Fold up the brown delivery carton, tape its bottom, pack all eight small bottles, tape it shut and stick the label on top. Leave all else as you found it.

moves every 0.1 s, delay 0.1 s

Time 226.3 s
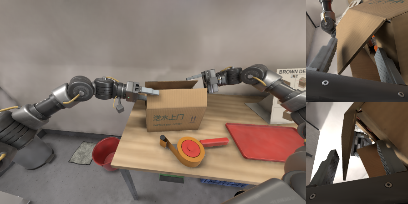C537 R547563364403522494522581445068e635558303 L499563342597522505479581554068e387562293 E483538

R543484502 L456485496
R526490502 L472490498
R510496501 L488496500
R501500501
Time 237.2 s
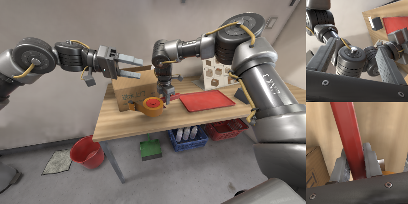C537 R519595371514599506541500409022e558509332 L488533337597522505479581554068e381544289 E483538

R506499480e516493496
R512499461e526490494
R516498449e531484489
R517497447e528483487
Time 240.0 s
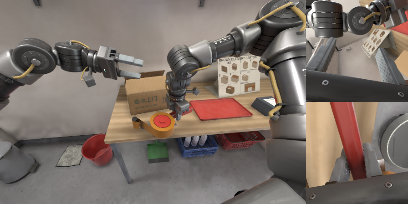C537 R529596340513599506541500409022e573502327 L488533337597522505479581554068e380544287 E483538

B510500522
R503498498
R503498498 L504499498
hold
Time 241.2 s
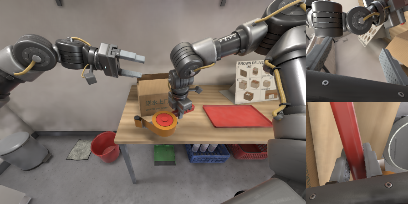C537 R534592343513599511542505409022e584499322 L491529337597524504478580556082e386539291 E483538

R551463528514498501500e546483466 L521482521508504507500
R551464530515498501500e544485464 L522486530511504509507
R549465530515498501500e545494467 L515498537513504510500
R550466531515498501500e547507472 L506511542515503510507
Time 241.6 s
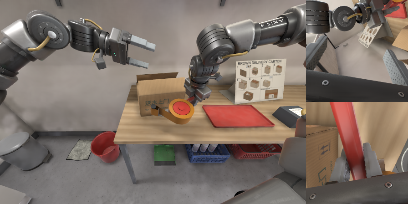C537 R556576356511594533545525414022e602495309 L500524349594535502474567569096e401523294 E483538

R552468534515498501500e546514474 L500520545517503511500
R551470536515498501500e545519475 L498523545518503511507
R552471537516498501500e543524477 L496525544518503511500
R551473537517498501500e542534482 L494528542518503511500
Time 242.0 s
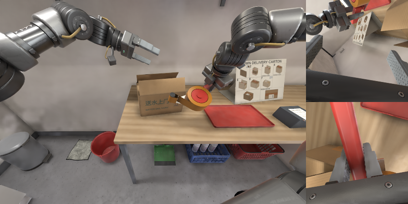C537 R574566368509586550548540422022e620502299 L499531365589545506470548582110e418516296 E483538

R551475539518497502500e541543486 L492531539519503511500
R551477542519497502500e539551489 L491534537519504512500
R549480544521497501500e534557491 L492533532517504511500
R548484546524497501500e530562491 L493530526516504510500
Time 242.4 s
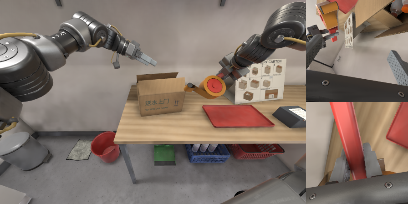C537 R594557384505571570551559437022e635521294 L497543380582556514470521593110e433520300 E483538

R545490549527497501500 L495526520513504508500
R539496549529497502500 L495521515510503506500
R524505542528496502500 L498513508506502504500
R510512534527496501500
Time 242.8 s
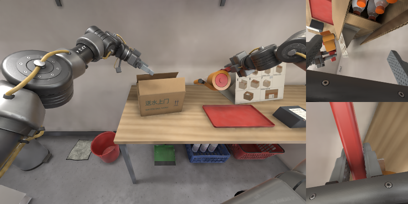C537 R612555405501538593552579467022e643542288 L495553388576561520474501596110e438526301 E483538

R495517525526496500500
R482523516524496501500e500523502 Le499499500
R472528510522496501500e494517515
R468529505520497501500e489515524
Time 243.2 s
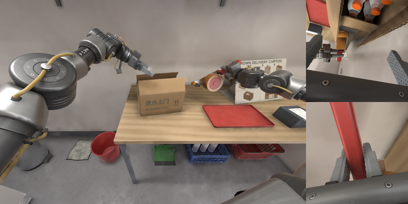C537 R610562413498511599554584492022e644551289 L495553388576562520474501596110e438526301 E483538

R470528500516498501500e486514525 L499500500
R480515498509498501500
R490505498
hold
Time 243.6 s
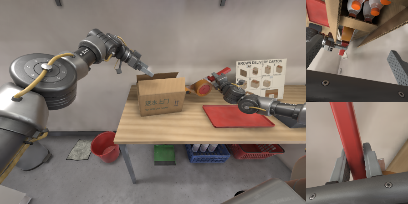C537 R600572413495492600554584509022e640555296 L495554388576562520474501596110e439527301 E483538

hold
hold
hold
hold
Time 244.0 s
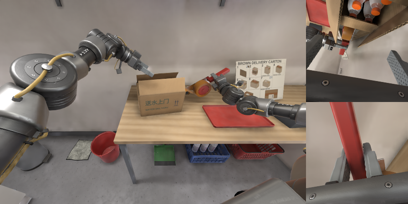C537 R600572414495492600554584509022e640555296 L495554388576562520474501596110e439527301 E483538

L499499499
L499499500
hold
hold
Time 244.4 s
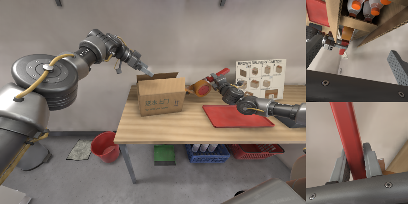C537 R600572414495492600554584509022e640555296 L495554388576562520474501596110e440527302 E483538

hold
hold
R500498498 L499508501500490499500
L499516502500480499500
R500498497 L497518499501477501500
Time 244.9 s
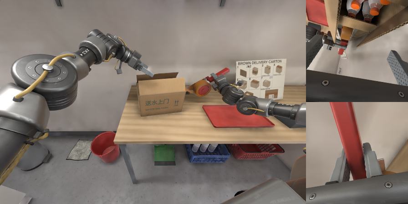C537 R600572413495492600554584509022e640555296 L495556389575561526466502594110e430524301 E483538

L497515498501484501500
L499514498
L501511499500498500500
L499508500500499500471
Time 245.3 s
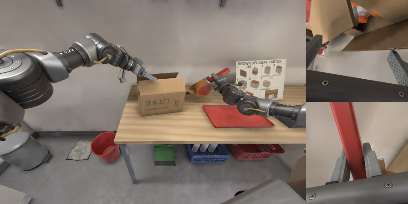C537 R600571413495492600554584509022e641555296 L494562389568561540449500586110e422525300 E483538

L493511500500498500500
L488518499500497500460
L489524500500496500500
L494527501500496500490
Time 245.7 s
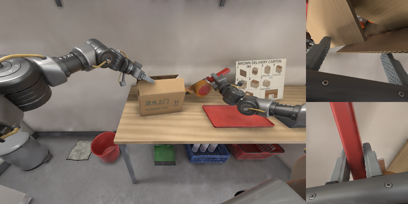C537 R600571413495492600554584509022e640555296 L492568389567560543446500584067e417528301 E483538

L498528501499496501492
R498500501 L499529502499496501490
R490501499 L500528502
R479500497 L500522500
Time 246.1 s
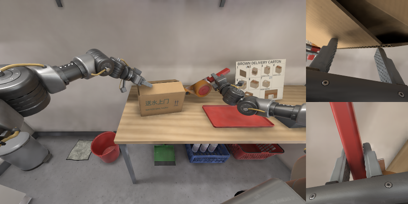C537 R600571413495492600554584509022e640555297 L492575390565560547442500582057e414534302 E483538

R475499497 L499514500498499501500
R478499497 L499510499
R488497499 L500510500
R494494500
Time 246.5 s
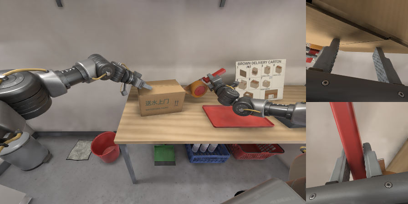C537 R592571412495492600555583509022e638555300 L492577390565560547441500581057e414535302 E483538

R495488500
R495483500500500503500
R496480500
R497480501
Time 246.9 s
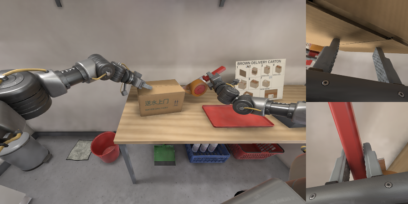C537 R591566412496492600555583509022e639554299 L492577390565560547441500581057e414535302 E483538

R495476500500499500500
R492470499501499496500
R484456498503500487500
R474443497504500478500
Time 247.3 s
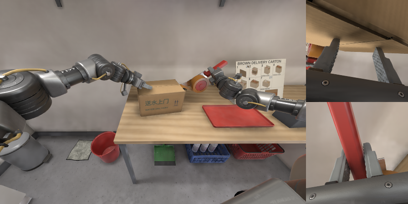C537 R589557411495491599560579510022e640552297 L492577390565560547441500581057e414535302 E483538

R462438494505500470500e493478509
R452440492506500467500e487473516
R442449491507500464500e481470522
R436461491507500464500
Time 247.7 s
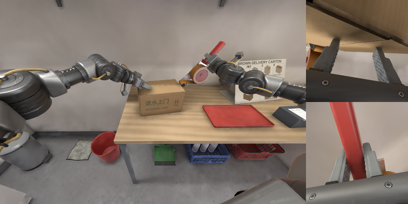C537 R571531408489487599591540515022e635542303 L492577390565560547441500581057e414535302 E483538

R430474490506500465500
R427485489505500468500
R428496489505500473500e460471531
R432501490505500477500e457472529 L498507500
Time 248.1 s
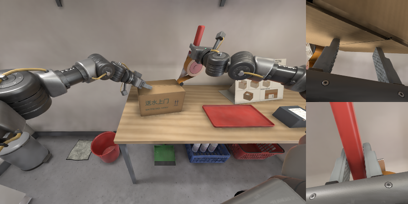C537 R546524404484486598599499516022e621530316 L492577390565560547441500581057e414534302 E483538

R433505490503500480500 L489487497501501499500
R431506489502500481500 L477461493503501496497
R428508488502499482500 L460442491505501493500
R427510487503499484500 L448444489505502493491
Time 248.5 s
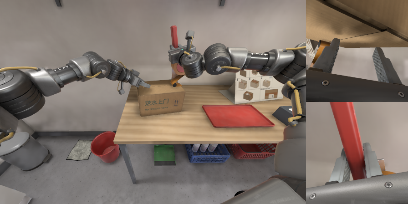C537 R516525399479486597593466515022e600522327 L483565387568555549442500581054e404530298 E483538

R429511489503500484500e425512533 L435453489505502493500
R429513489502500484500e422521529 L426460488504501494493
R431515489502500485500e422523523 L420466487504501494500
R432516489502500485500 L420467486504501494494
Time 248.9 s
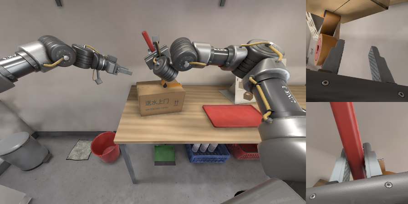C537 R487529394476488596582444514022e570527338 L455548383573545551443500582041e383527286 E483538

R434516489503501486500 L419467487504501494500
R436517489502501487500 L419466487504501494494
R438518489502500487500 L419466487504501494500
R440519490502500487500 L419467487504501494493
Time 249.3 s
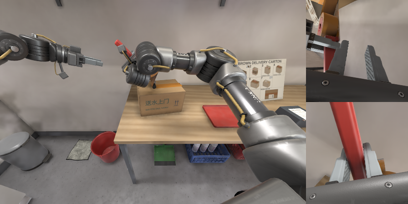C537 R461535390474490596567427510022e543529338 L423535378577536553444500583029e370525275 E483538

R441520490502500488500 L420466487504501494500
R445520491501500488500 L424468488504500494500e499487493
R463514494500500493500 L448478492503500496500e502491497
R485506498 L478491496
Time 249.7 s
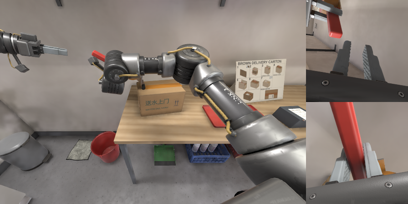C537 R440542386472491596553416508022e522526332 L394523373580527554444500583022e369521271 E483538

hold
hold
R502501501500500502500
hold
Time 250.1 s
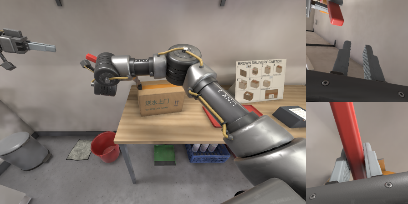C537 R439542386472492596553415508022e521526331 L393522373580527554444500583022e368521271 E483538

hold
L500501502
L501501502
hold
